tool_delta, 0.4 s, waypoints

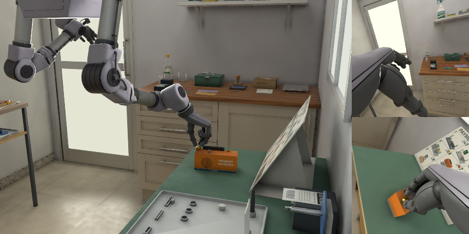R 83 449 1294, 0 100 -1, 93 1 38, 8, tips 15 35 125, 21 59 125, 5 58 125, -11 40 66, -27 38 60. L -402 98 1798, 45 77 44, 18 41 -90, 96, tips 15 13 123, 26 -106 124, 5 -107 125, -16 -106 122, -40 -102 103. Base. Camera 550, 0 26 97, 100 1 0

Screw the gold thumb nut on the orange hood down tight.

R498499499499500404501t499500500i500499500m500500500r500500500l500500500 L500500500t499500500i500501500 B500500500
